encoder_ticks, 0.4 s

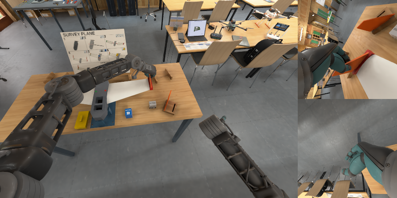R joints 55 29 -68 99 21 -91 -101, 633 -160 167, 91 -34 -21, -20 7 -98, 33, tips 15 23 124, 21 71 126, 4 71 126, -12 71 121. L joints 75 45 -82 60 92 -40 -54, 745 349 143, 35 26 -90, -57 82 2, 1, tips 15 -38 125, 24 -55 125, 6 -53 125, -10 -43 56. Torso joints 426. Base. Head 31 55. Camera 222 38 720, 49 30 -82, 52 -85 0
2677,2380,1278,3170,2283,1016,900,33,15,23,124,21,71,126,4,71,126,-12,71,121,2902,2555,1112,2730,3098,1595,1432,1,15,-38,125,24,-55,125,6,-53,125,-10,-43,56,426,0,0,2048,2406,2674

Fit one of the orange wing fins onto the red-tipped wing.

2677,2380,1278,3170,2283,1016,900,34,15,23,124,21,71,126,4,71,126,-12,71,121,2899,2570,1114,2746,3098,1595,1432,18,15,-28,124,23,-65,125,6,-65,125,-10,-42,58,426,0,0,2048,2405,2674
